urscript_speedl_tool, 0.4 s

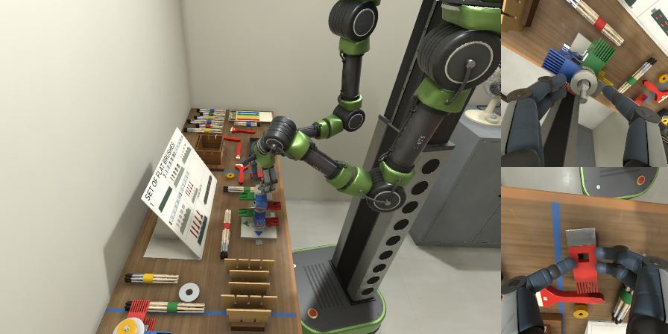R 101 783 1031, 0 100 -1, 18 -1 -98, 25, tips 0 -21 128, 12 21 131, -12 22 130. L 59 599 738, 0 100 0, -49 0 87, 53, tips 0 36 145, 12 -35 147, -12 -35 147. Base. Camera 808, 2 59 81, 100 -4 0

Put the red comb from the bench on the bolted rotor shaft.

speedl(in_tool([-0.011, 0.053, -0.034, -0.40, -0.10, 1.04]), a=5) # right
rq_move(234) # right
set_thumb([0.000, 0.000, 0.000]) # right
set_index([0.000, 0.000, 0.000]) # right
set_middle([0.000, 0.000, 0.000]) # right
speedl(in_tool([0.140, -0.055, 0.010, 0.03, -0.02, -0.43]), a=5) # left
rq_move(115) # left
set_thumb([0.000, 0.020, 0.000]) # left
set_index([0.000, -0.019, 0.000]) # left
set_middle([0.000, -0.021, 0.000]) # left
set_base([0.000, 0.000, 0.000])
